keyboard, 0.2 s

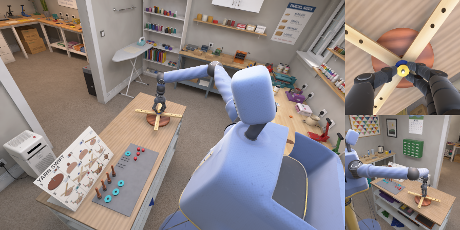R -5 982 1186, 1 100 0, 89 -1 46, 18, tips 0 -23 176, 15 19 178, -15 18 177. Base. Camera 1093, 8 65 76, 99 -13 0

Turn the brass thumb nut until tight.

> a2 w1 e21 x15 thumb 0 2 -1 index 0 -2 0 middle 0 -1 0
